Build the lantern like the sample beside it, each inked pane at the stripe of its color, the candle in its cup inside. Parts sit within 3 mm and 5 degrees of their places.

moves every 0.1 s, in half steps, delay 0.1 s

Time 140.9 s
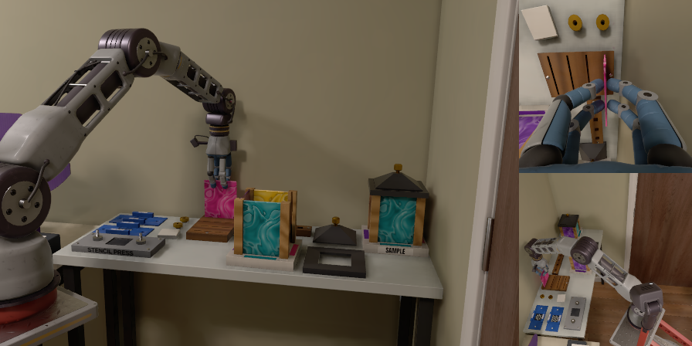C512 R470588614500600504518496598001t518492647i518509647m482509647r482492647e428495532

Rt500510495i500485492m500484492r500516492
Rt500520488i500471482m500471482r500529481
Rt500526483i500464474m500464474r500537473
Ri500465475r500536474
R501490499r500535475
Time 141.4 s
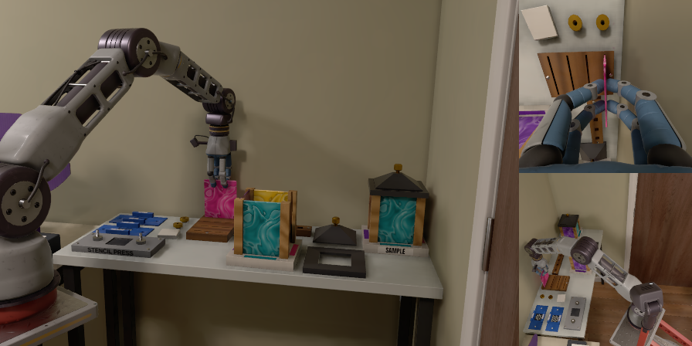C512 R470588614500600504518496598000t518494645i518507646m482507646r482494646e428495532

R501474499t500524485
R500464497501496499500
R501466496500490500500
R507462487500480500500
R518448473499470499500
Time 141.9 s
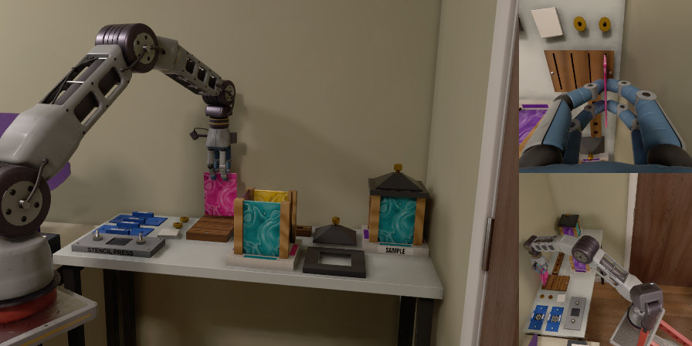C512 R471582613500600505514496599000t518494645i518507646m482506646r482494646e427492531

R526430453499464499500
R535420437497464500500
R540412425499466501500
R543414422499468501500
R544418418497466500500
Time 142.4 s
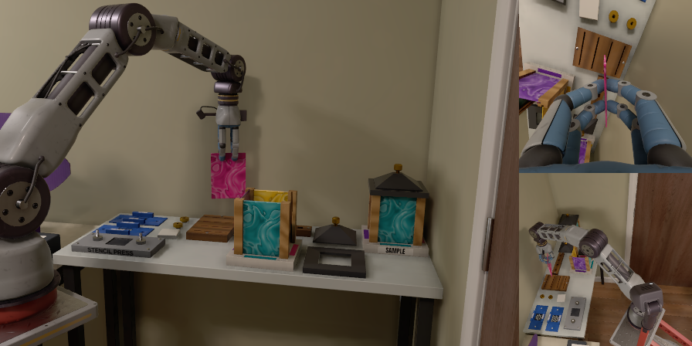C512 R478563599499600504484496599000t518494645i518507646m482506646r482494646e428483520

R549424417499464499500
R553432412499456499500
R560444408497448500500
R567460406496440499500
R575474406497436497500
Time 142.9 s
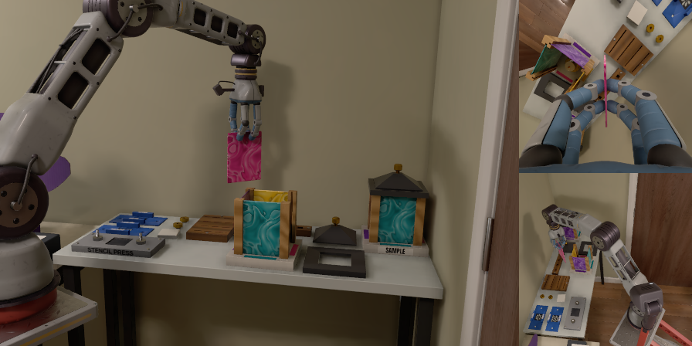C512 R492546577498600502448497585000t518494645i518507646m482506646r482494646e429475506

R581486409499436499500
R585494410499436499500
R584500417497438497500
R576506426497442497500
R561512442499450499500
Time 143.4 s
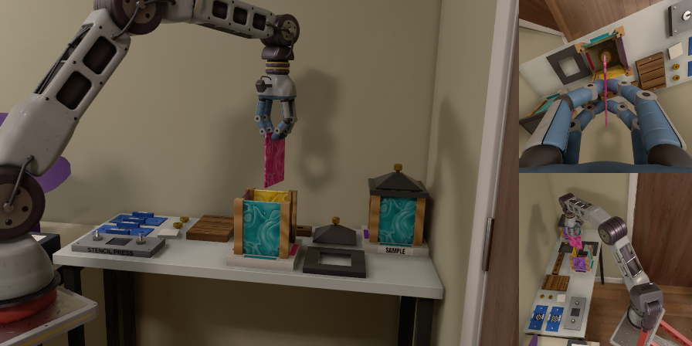C512 R512543554498600501411498545000t518494645i518507646m482506646r482494646e437474497

R540518463499460499500
R519516482499474499500
R505510494499488499500
hold
hold
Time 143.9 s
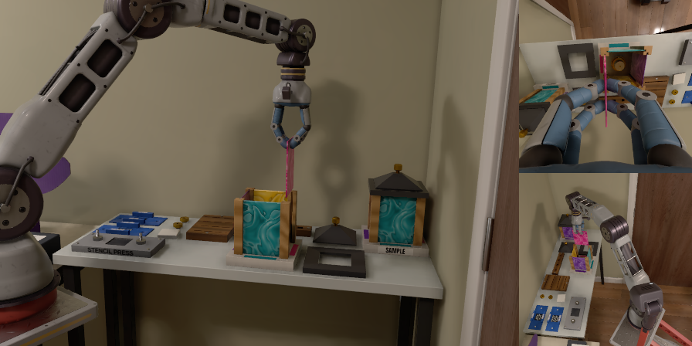C512 R519546547499600500402499522000t518494645i518507646m482506646r482494646e442476495

hold
R500502500500498500500
R499506499
R499510499
R499512501
R499514501
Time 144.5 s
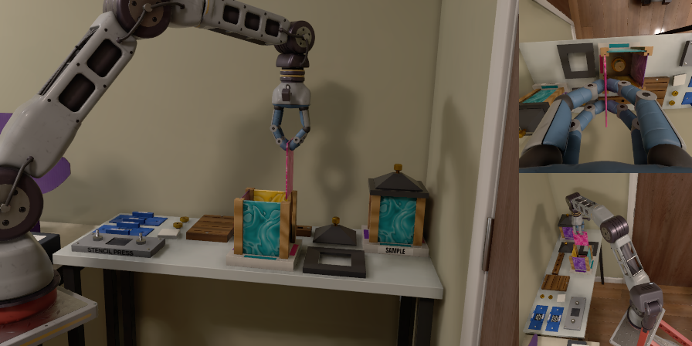C512 R519548547499600500402499521000t518494645i518507646m482506646r482494646e442476495

R500514500
hold
hold
R500500500
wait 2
R500518500
R500540500
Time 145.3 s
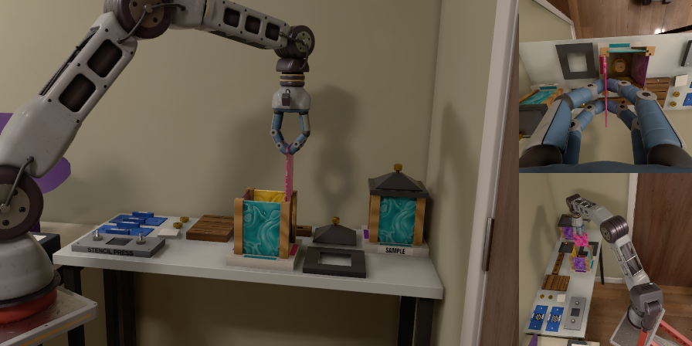C512 R519550547499600499402499521000t518494645i518507646m482506646r482494646e442476495

R500562500500500503500
R501574499
R503590500
R500596500
R499588501
